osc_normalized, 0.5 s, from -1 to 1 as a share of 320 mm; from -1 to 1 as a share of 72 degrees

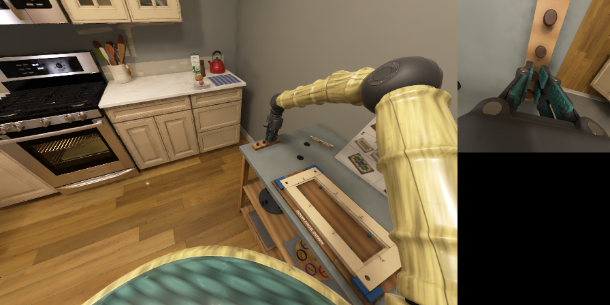R 918 22 44, 0 0 -100, 75 66 0, 13. Base. Camera 129 26 617, 69 23 -68, 32 -95 0

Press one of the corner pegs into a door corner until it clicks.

[-0.012, -0.019, 0.101, 0.000, 0.000, 0.000, 1.00, 0.000, 0.000, 0.000]
